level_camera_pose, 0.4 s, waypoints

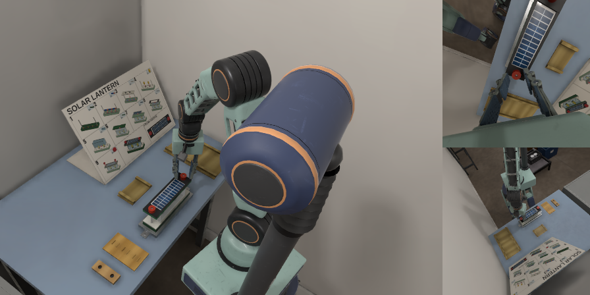R 5 896 766, 0 100 1, -99 0 -13, 38. Base. Camera 1025, 11 70 71, 99 -15 0
R501724441500600501401500487038 B500500500

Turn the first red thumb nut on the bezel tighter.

R501724441499600500449500414038
